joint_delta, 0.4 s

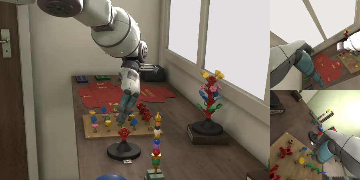R joints 101 9 -121 62 -85 106 -35, 705 -102 53, -34 -6 -94, -14 -98 11, 0, tips 22 43 153, 25 68 155, 9 55 86. L joints 90 52 -37 121 67 -110 51, 611 251 537, 0 0 -100, -100 0 0, 119, tips 22 14 152, 30 -130 154, 6 -130 154. Torso joints 527. Camera 481 -1182 463, 23 93 -27, 97 -24 2

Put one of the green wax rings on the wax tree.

R542547533568522497499500t502511497i502489496m500500494 L500500500501500499501500
